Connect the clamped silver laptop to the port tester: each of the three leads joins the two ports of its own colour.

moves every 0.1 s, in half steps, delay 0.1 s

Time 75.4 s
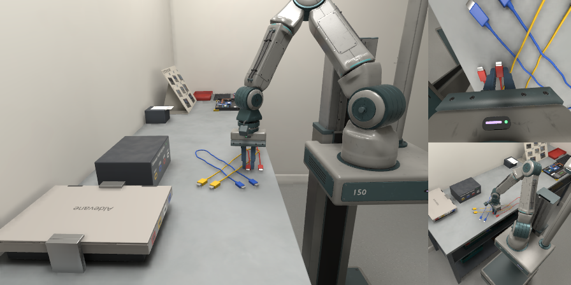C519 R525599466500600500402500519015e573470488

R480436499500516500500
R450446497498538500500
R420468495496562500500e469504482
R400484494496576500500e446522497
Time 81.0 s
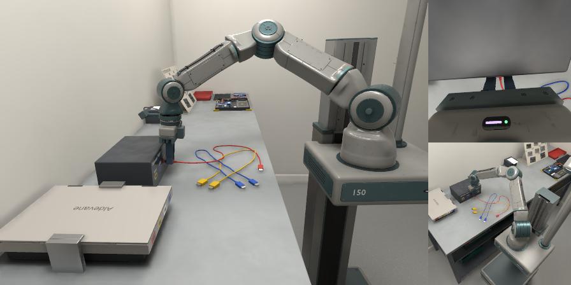C519 R462591464492600500506500600015e543498489

hold
R502502500500500498500
hold
hold
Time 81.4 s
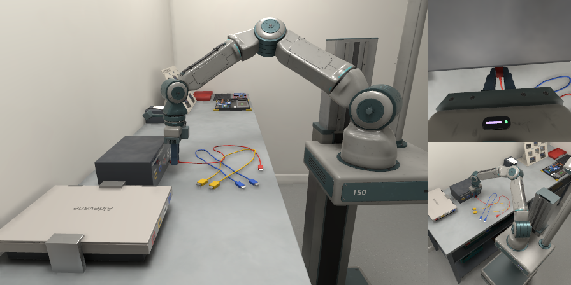C519 R465592463494600500506500600015e544497489

hold
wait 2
R496498500
R492498501
R488498501
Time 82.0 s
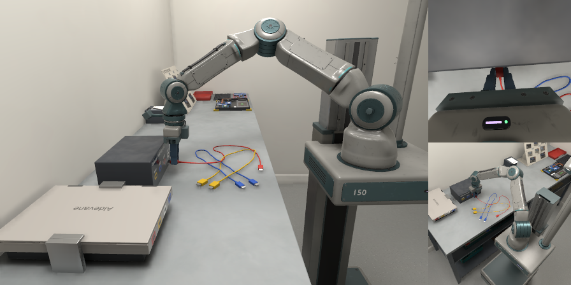C519 R464592463494600500506500600015e544497489

R486500503
R484500501
R484500501
R488500501
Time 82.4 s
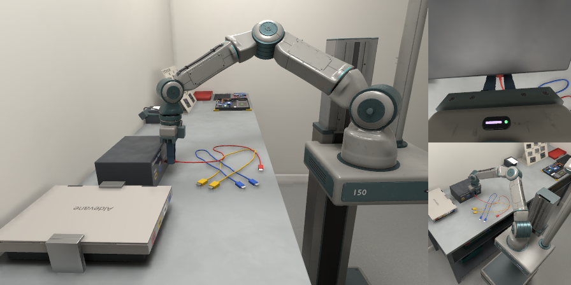C519 R461591464494600501506500600015e542499488

R490502501500500502500
hold
hold
hold
R486502501
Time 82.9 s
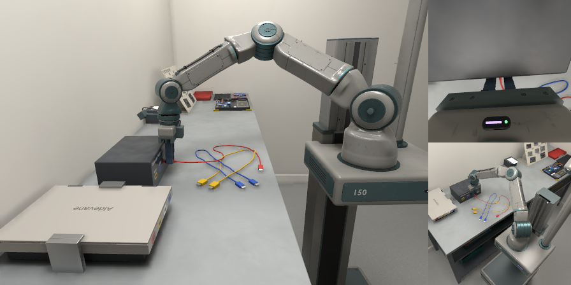C519 R461591464494600501506500600015e541499488

R480502501
R476502500
R472502502
hold
